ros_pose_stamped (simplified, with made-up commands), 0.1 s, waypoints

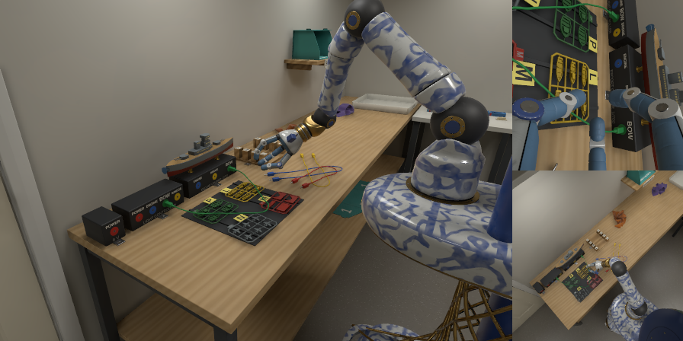R 575 16 112, 58 61 -54, 81 -41 42, 30, tips 0 -23 147, 19 11 146, -20 11 146. Base. Camera 51 842 514, 50 -76 -41, -84 -55 0
pose: {position: {x: 0.5749, y: 0.0158, z: 0.1120}, orientation: {x: -0.690, y: -0.540, z: -0.476, w: 0.072}}
gripper: {position: 0.0296}
thumb: {thumb_x: 0.0000, thumb_y: -0.0230, thumb_z: 0.1467}
index: {index_x: 0.0194, index_y: 0.0109, index_z: 0.1464}
middle: {middle_x: -0.0203, middle_y: 0.0111, middle_z: 0.1463}
base: {forward: 0.0000, left: 0.0000, turn_left: 0.000}

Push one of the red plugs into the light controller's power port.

pose: {position: {x: 0.5311, y: -0.1022, z: 0.0983}, orientation: {x: -0.582, y: -0.665, z: -0.441, w: 0.157}}
gripper: {position: 0.0310}
index: {index_x: 0.0194, index_y: 0.0104, index_z: 0.1459}
middle: {middle_x: -0.0202, middle_y: 0.0106, middle_z: 0.1464}
base: {forward: 0.0003, left: -0.0004, turn_left: 0.000}
